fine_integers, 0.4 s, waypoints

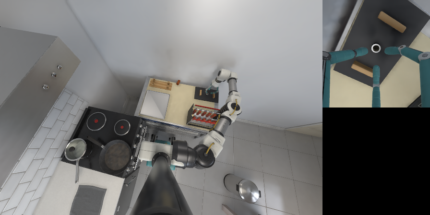R 690 -430 95, 0 1 -100, -100 6 0, 40, tips 0 -26 199, 23 13 199, -23 13 200. Camera 35 -2 1132, 35 6 -93, 14 -99 -1
68998,-42984,9503,-21551,22820,75,3993,0,-2635,19934,2302,1332,19944,-2263,1311,19972

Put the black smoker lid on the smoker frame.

69151,-43086,3728,-21556,22801,20,3969,0,-2574,19928,2259,1317,19936,-2225,1316,19966
